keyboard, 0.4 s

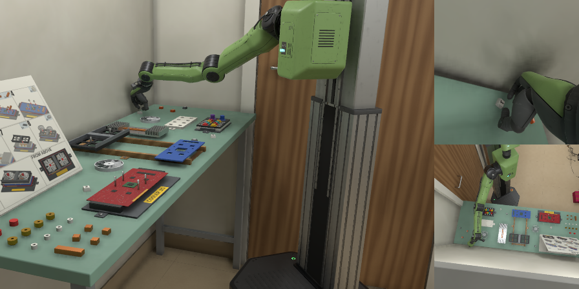R -325 438 2012, 19 96 21, -67 -3 74, 12, tips 17 27 106, 17 66 107, 6 43 75, -10 40 66. Base. Camera 454, 1 28 96, 100 -3 0

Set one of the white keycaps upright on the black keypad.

> a5 f15 s3 k1 e1 j3
